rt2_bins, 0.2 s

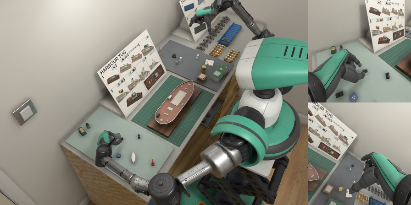R 469 -346 335, 1 1 -100, 100 -1 1, 72, tips 15 -12 123, 15 105 124, 6 44 74, -9 40 66, -21 39 60. L 551 299 49, -15 -61 -77, -95 29 -5, 10, tips 15 -29 125, 15 -64 125, 6 -43 74, -10 -40 66, -21 -39 60. Base. Camera 26 771 1155, 35 -53 -77, -84 -55 0

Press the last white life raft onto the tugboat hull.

0 128 128 128 128 128 128 65 128 128 128 128 128 128 128 128 128 128 128 128 128 128 128 127 125 133 150 123 128 228 128 128 128 128 128 128 128 128 128 128 128 128 128 128 128 128 128 128
